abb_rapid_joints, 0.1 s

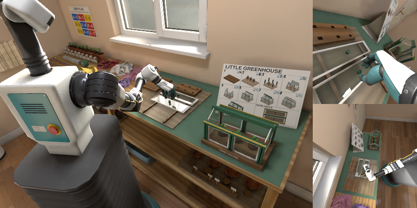R joints 44 -4 49 -40 -94 94, 577 -298 833, 0 0 -100, -4 -100 0, 26, tips 15 26 124, 23 67 125, 6 67 126, -10 40 66, -21 39 60. Torso joints 354. Base. Camera -489 -500 1555, 79 22 -58, 18 -98 -13
MoveAbsJ [43.7,-4.2,48.9,-40.2,-93.8,93.7], vmax, fine, tool0;
g_MoveTo 25.9;
Set_thumb [14.7,26.3,124.2];
Set_index [23.4,67.1,125.4];
Set_middle [6.3,67.3,125.5];
Set_ring [-9.8,39.8,65.9];
Set_little [-21.4,38.8,59.5];
Set_torso [353.5];
Set_base [0.0,0.0,0.0];

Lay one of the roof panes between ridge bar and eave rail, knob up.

MoveAbsJ [43.6,-4.1,48.2,-40.1,-93.2,94.0], vmax, fine, tool0;
Set_thumb [14.8,26.1,124.3];
Set_ring [-9.9,39.9,66.0];
Set_little [-20.9,38.9,58.9];
Set_base [0.0,-0.1,0.0];
